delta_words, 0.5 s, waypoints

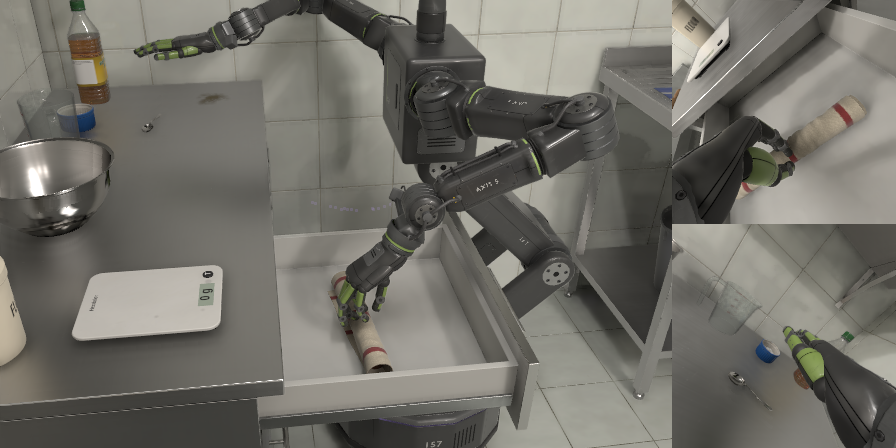R -410 540 1637, -46 88 -3, -88 -47 -9, 29, tips 56 104 74, 27 143 97, 4 153 102, -18 145 97, -40 123 85. L 59 751 970, 11 99 1, 97 -12 19, 15, tips 15 -39 124, 21 -59 126, 4 -79 125, -12 -103 121, -28 -67 109. Base. Camera 1572, 0 51 86, 100 1 0

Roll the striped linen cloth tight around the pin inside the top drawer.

R right 0 open 1t500500500i500500500m500500500r500501500l500500500 L left 19 down 2 near 4 tipaway 0 open 1t500500500i500500500m500499501r500500500l500500500 B500500500
